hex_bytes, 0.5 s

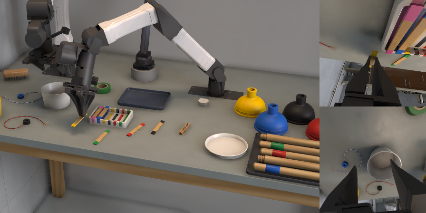R -374 775 1721, 0 100 5, 96 1 -29, 75. L -250 847 1530, -17 87 -47, 94 0 -34, 11. Camera 890, 0 47 88, 100 0 0

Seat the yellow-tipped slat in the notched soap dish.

800800800800800800000A69A365DF79780A76BE50
